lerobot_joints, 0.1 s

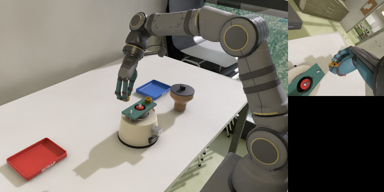R joints 11 25 7 80 33 86 -111, 476 55 928, 1 0 -100, -18 98 0, 15, tips 13 26 104, 20 53 105, 5 55 105. Torso joints 421. Base. Camera 27 594 1334, 50 -71 -50, -79 -61 6
{"j1.pos": 11.2, "j2.pos": 25.1, "j3.pos": 6.9, "j4.pos": 80.3, "j5.pos": 32.9, "j6.pos": 86.2, "j7.pos": -111.0, "grip.pos": 19, "thumb_x.pos": 12.5, "thumb_y.pos": 26.5, "thumb_z.pos": 103.7, "index_x.pos": 20.1, "index_y.pos": 53.4, "index_z.pos": 104.9, "middle_x.pos": 4.6, "middle_y.pos": 55.2, "middle_z.pos": 104.9, "t1.pos": 420.9, "forward.pos": 0.0, "left.pos": 0.0, "turn_left.pos": 0.0}

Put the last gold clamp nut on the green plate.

{"j1.pos": 9.5, "j2.pos": 37.1, "j3.pos": 10.6, "j4.pos": 63.6, "j5.pos": 20.8, "j6.pos": 105.0, "j7.pos": -131.1, "grip.pos": 0, "thumb_x.pos": 14.3, "thumb_y.pos": 42.3, "thumb_z.pos": 97.8, "index_x.pos": 18.8, "index_y.pos": 45.2, "index_z.pos": 102.2, "middle_x.pos": 4.5, "middle_y.pos": 46.2, "middle_z.pos": 101.4, "t1.pos": 420.9, "forward.pos": 0.0, "left.pos": 0.0, "turn_left.pos": 0.0}
